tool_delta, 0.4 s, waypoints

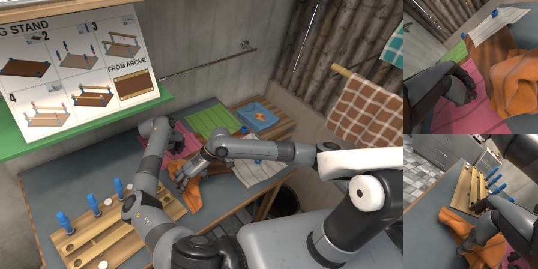R 24 865 584, 0 100 0, -90 0 -43, 94, tips 16 -9 123, 29 102 125, 6 102 125, -18 103 121. L -57 896 771, 0 100 2, -79 1 -61, 3, tips 17 -37 122, 24 -57 123, 6 -57 124, -13 -54 121. Base. Camera 1730, 5 71 70, 100 -7 0

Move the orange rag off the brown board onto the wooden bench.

R496500534498500501501t500500500i500500500m500500500r500500500 L501501518500501500504t499503501i500498501m500499500r500500500 B500500500
